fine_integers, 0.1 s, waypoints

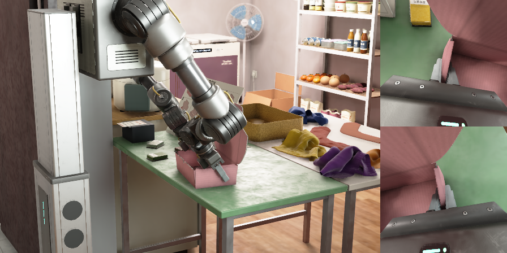R 448 -53 31, 54 -11 -84, -20 -98 0, 10. L 491 167 31, 54 -10 -83, -17 -98 0, 11. Base. Camera -597 -1702 707, 47 85 -24, 88 -48 0
44813,-5298,3091,29397,-2988,8774,979,49131,16724,3108,29505,-2567,8850,1055,0,0,0

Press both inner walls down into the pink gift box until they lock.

45091,-5274,1660,29390,-2536,9329,803,49215,16649,1693,29248,-2643,9312,892,-10,0,5
